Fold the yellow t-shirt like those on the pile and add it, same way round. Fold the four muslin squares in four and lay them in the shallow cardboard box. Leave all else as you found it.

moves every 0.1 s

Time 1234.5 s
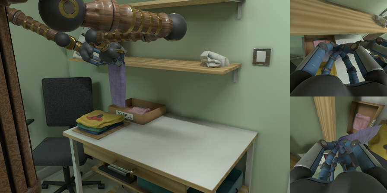C515 R461544613534552578415552502002t500489678i513502678m500511678r490499678e527499507 L441544628582547532554418481002t500511677i511503676m497489676r488499676e291462606

hold
R500499498 L500499498
hold
hold
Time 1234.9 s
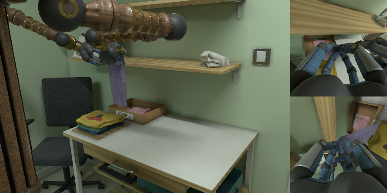C515 R460544613534552578415552502002t500489678i513502678m500511678r490499678e527499507 L441544628582547532554418481002t500511677i511503676m497489676r488499676e291462606

hold
hold
hold
hold
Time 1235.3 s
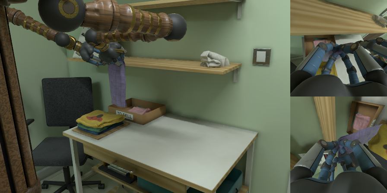C515 R460544613534552578415552502002t500489678i513502678m500511678r490499678e527499507 L441544628582547532554418481002t500511677i511503676m497489676r488499676e291462606

hold
hold
hold
hold
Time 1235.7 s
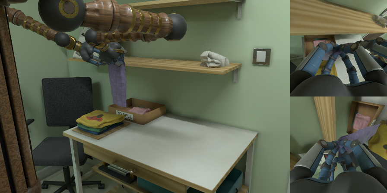C515 R460544613534552578415552502002t500489678i513502678m500511678r490499678e527499507 L441544628582547532554418481002t500511677i511503676m497489676r488499676e291462606

hold
hold
hold
hold
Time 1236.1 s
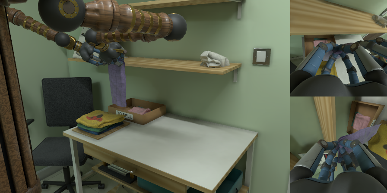C515 R460544613534552578415552502002t500489678i513502678m500511678r490499678e527499507 L441544628582547532554418481002t500511677i511503676m497489676r488499676e291462606

hold
hold
hold
hold
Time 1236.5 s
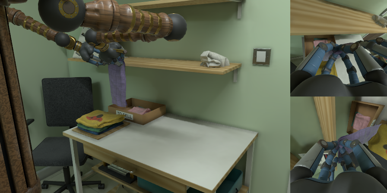C515 R460544613534552578415552502002t500489678i513502678m500511678r490499678e527499507 L441544628582547532554418481002t500511677i511503676m497489676r488499676e291462606

hold
hold
hold
R500503500 L500503501
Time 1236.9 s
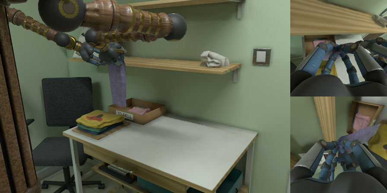C515 R460544613534552578415552502002t500489678i513502678m500511678r490499678e527499507 L441544628582547532554418481002t500511677i511503676m497489676r488499676e291462606

R500507503501500499500 L500507504502499500500
R500512507502500499500 L499512507503498500500
R500515509503500499500 L499515509503498499500
R500517509503500499500 L500516510503498499500
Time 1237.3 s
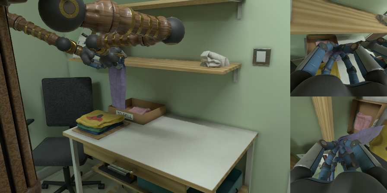C515 R460550617535549580416553504002t500489678i513502678m500511678r490499678e525502508 L441550632582545536554419480002t500511677i511503676m497489676r488499676e291469607

R501517508502499498500 L501516509503497500500
R502516508502499498500 L502516509503497500500
R503516508503500499500 L503516508503498499500
R503517508503500499500 L503516509503499499500
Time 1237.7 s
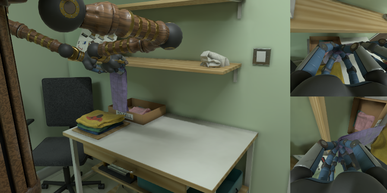C515 R461558622535546582417555505002t500489678i513502678m500511678r490499678e523507509 L442558637581543541554419478002t500511677i511502676m497489676r488499676e292480609

R504516509503500498500 L502516510503499499500
R504516510503500497500e495506504 L503517510504498498500
R504516510503500498500 L504517509504498498500
R506516509503500498500 L504516510503499498500
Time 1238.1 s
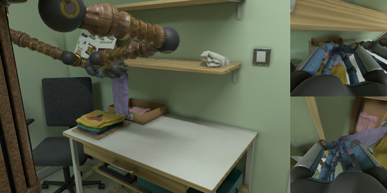C515 R463565628537541583419558508002t500489678i513502678m500511678r490499677e520511511 L444566642581539544553419475002t500511677i511502676m497489676r488499676e292493608

R506516509503499498500 L505515510503499498500
R507516508503499498500 L506515509503499498500
R508516508503500498500 L507516508503499498500e505535495
R508516508503500498500 L507516508503499498500
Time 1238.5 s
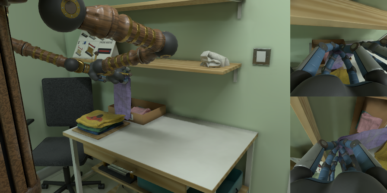C515 R466572632537536585420560510002t500489678i513502678m500511678r490499677e518516511 L447573647581535547551419472002t500511677i511502676m497489676r488499676e293506607

R508517507502500498500r531501477 L507516508
R508517507502500499500 L507516508502500499500
R508516508502500499500 L507515508502500498500
R509516508502500498500e494506503 L507515508
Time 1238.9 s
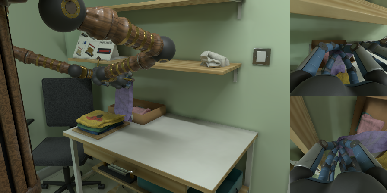C515 R469580637538533586422561511002t500489678i513502678m500511678r490499677e516520511 L450581651582532548549418470002t500511677i511502676m497489676r488499676e296517605

R509516508 L507515509502500499500
R509515508501500499500 L508515509502500499500
R509514508502500499500 L508515509502499499500
R510514509 L509513510501499499500
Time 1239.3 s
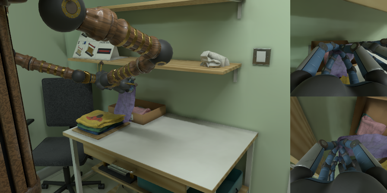C515 R472587641539530587423562513002t500489678i513502678m500511678r491499677e513524512 L453588656582529549548419468002t500511677i511502676m497489676r488499676e300527603

R511514510501500499500 L509512511501500499500
R511513511 L509513511
R510512511 L509513511
R511511511 L510510512
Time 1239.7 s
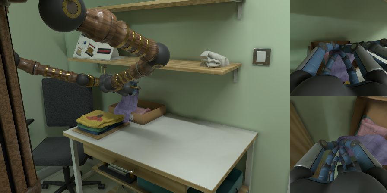C515 R477593647539529587423563513002t500489678i513502678m500512678r491499677e510527513 L458594662583528548547418467002t500511677i511502676m497489676r488499676e305535601

R512511511501500500500e491503507 L511510512501500499500
R512509512 L511509512
R512508512 L511508512
R512507513 L511505514
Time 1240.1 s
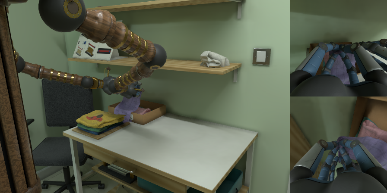C515 R482598654539529588423563514002t500489678i513502678m500512678r491499677e507528516 L463599668583527548546418466002t500511677i511502676m497489676r488499676e312541600

R513506513 L512505514
R514504513499500500500 L512505514500499501500
R514504514 L512505514499499501500
R514503515 L512502515
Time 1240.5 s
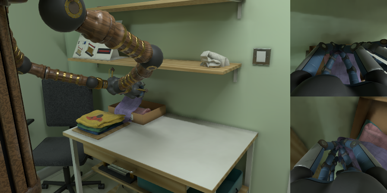C515 R487601661539530587423563513002t500489678i513502678m500512678r491499677e504529518 L468601675583528548547418467002t500511677i511503676m497489676r488499676e320543602

R513502514500500501500 L512502514
R514500514499500501500 L512501515500500501500
R514500514e488496510 L512500514
R513499513 L511499513
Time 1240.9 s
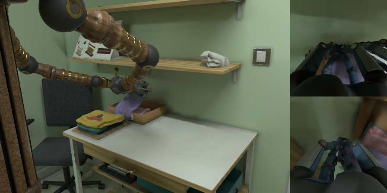C515 R493602668538531587423562512002t500489678i513502678m500511678r491499677e500528521 L474603683583529548548418467002t500511677i511502676m497489676r488499676e328543603

R511499510 L510500511499499500500
R508499507499500501500 L507499508
R506498504 L504498505500500501500
R503497501 L502498501
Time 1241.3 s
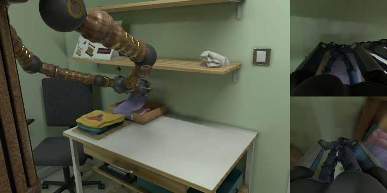C515 R496602672538532587422562512002t500489678i513502678m500511678r491499677e497528523 L477603686582530548548418468002t500511677i511503676m497489676r488499676e334543604

hold
hold
hold
R501499499 L500498499
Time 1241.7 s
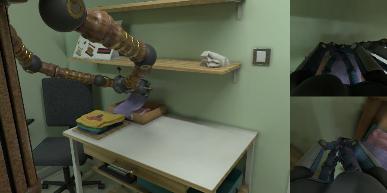C515 R496602672538532587422562512002t500489678i513502678m500511678r491499677e497528523 L477603686582530548549418468002t500511677i511503676m497489676r488499676e334542604

hold
hold
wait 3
R502499498 L501498499
R503499499 L502498500
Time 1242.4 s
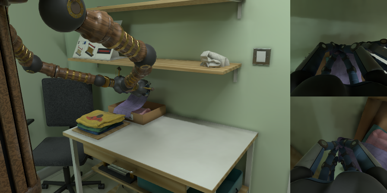C515 R496602672538532587422562512002t500489678i513502678m500512678r491499677e497528523 L477603687582530548549418468002t500511677i511503676m497489676r488499676e334542605

R504499501 L503499501
R505499502 L504499502
R505499502 L504499502499500500500
R505499501 L504498503
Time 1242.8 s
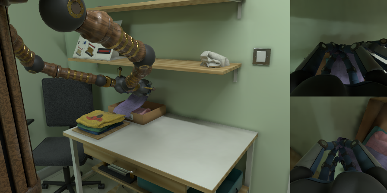C515 R498603674538532587422562512002t500489678i513502678m500512678r491499677e495528524 L479603688582531548549418469002t500511677i511503676m497489676r488499676e337542605

R505499501 L505497503
R506499502 L505498502500499500500
R506499502499501501500 L504499502
R505499501 L504498502
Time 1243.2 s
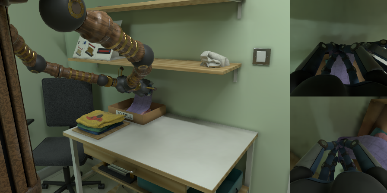C515 R500603675538533586421561512002t500489678i513502678m500512678r491499677e494528525 L481603690582531548549418470002t500511677i511503676m497489676r488499676e340542605

R505498501500500500500 L503498502500500501500
R504499500 L503498502
R504499500 L502498501
L501499500
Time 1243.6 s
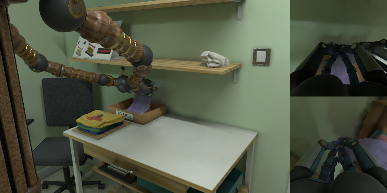C515 R502603677538533586422561511002t500489678i513502678m500512678r490499677e493528525 L483604691582532548549418470002t500511677i511503676m497489676r488499676e342541606

hold
R501498498
hold
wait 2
R498498498499500501500 L497497499498499500500
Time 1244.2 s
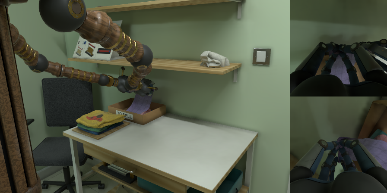C515 R502604677538533586421561511002t500489678i513502678m500512678r490499677e493528526 L483604691582532548549418470002t500511677i511503676m497489676r488499676e343542606

R495499498498500502500 L495498499496498501500
R493500498497499502500 L493499498495497502500
R492502497496499503500 L492501497494497502500
R493505494495499504500 L492504495493497504500
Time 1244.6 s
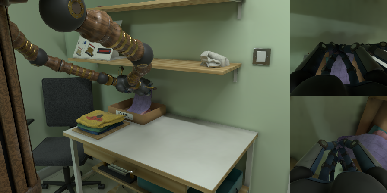C515 R499605676535539585419558507002t500489678i513502678m500511678r490499677e493527526 L479605691579538548552417479002t500511677i511502676m497489676r488499676e341533610

R494507492494500505500 L494506493493499505500
R495509491494500506500 L494509493494500505500
R495512491494500505500 L494512492494500506500
R495512491493500505500e495495505 L494511492494500506500
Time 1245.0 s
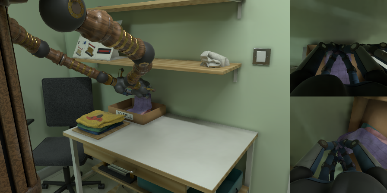C515 R496611673532550581415552502002t500489678i513502678m500511678r490499677e495525526 L477610688576548544558420488002t500511677i511503676m497489676r488500676e344522615

R495511491493500505500e495494506 L494510492494500506500
R495510491494500505500e495496505 L494511492494500505500
R494511490494500505500 L494510491494500505500
R494510490494500505500 L494509491494500505500
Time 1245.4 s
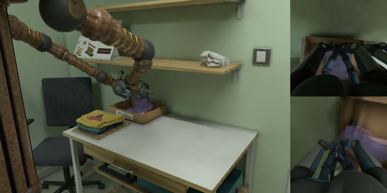C515 R493616670528559576411545497002t500489678i513502678m500511678r490499678e495523527 L474616684572557540564423495002t500511677i511503676m497490676r488500676e348513618

R494509490494500504500 L494509491494500505500
R494509490494500504500 L494510491494500506500
R493510490494500505500 L493509492494500506500
R494511490494500505500 L494509492495500505500
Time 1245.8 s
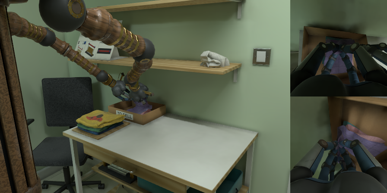C515 R491621666523567570408539494002t500489678i513502678m500511678r490499678e495522527 L471621681567566534569428502002t500511677i511503676m497490676r488500676e353506620

R494511490495500504500 L494510491495500504500
R494511490495500503500 L495510491495500504500
R494512490495500504500 L494511492496500504500
R495511490495500504500 L494510492496500504500
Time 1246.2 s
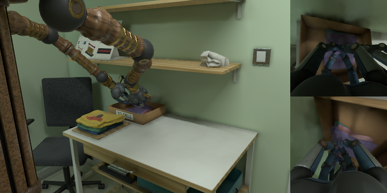C515 R488627662519573565406533491002t500489678i513502678m499511678r490499678e494522528 L469626677564571529573432507002t500511677i511503676m497490676r488500676e358503620

R494510490495500504500 L494509491495500504500
R493508489495500504500 L493508491495500505500
R493507488495500504500r531501476 L493507490495500505500
R494506489495500504500 L493506490495500504500
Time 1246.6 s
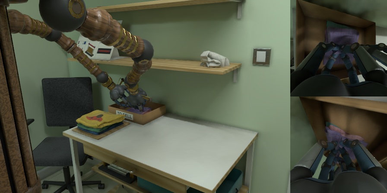C515 R485632658515579559404527489002t500489678i513502678m499511678r490499677e494523528 L466631674559577523577437512002t500511677i511503676m497490676r488500676e363499620

R493504490495500503500 L493504491496500504500
R494502491497500502500 L495503493497500503500
R497501493498500502500m501467476 L496502494498500502500
R499501495
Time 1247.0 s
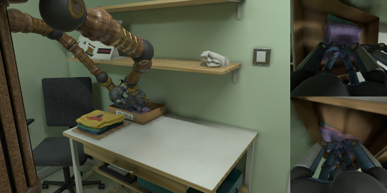C515 R483634656512582556403523487002t500489678i513502678m499511678r490499677e494523527 L464633671557580520579440514002t500511677i511503676m497490676r488500676e366497619

hold
Lt500480486
hold
L499498499
R498498499 L498498500
R496498500e490500506 L496499501
